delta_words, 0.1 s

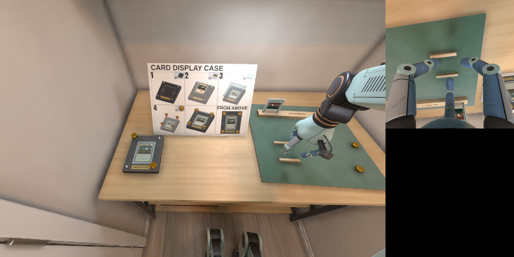R 362 471 280, -1 100 -1, -75 0 66, 50, tips 0 -33 147, 29 17 146, -29 17 146. Base. Camera 571, 0 79 62, 100 0 0

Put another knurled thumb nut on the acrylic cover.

R right 62 down 1 near 9 cw 2 open 1t500499500i500500500m500500500
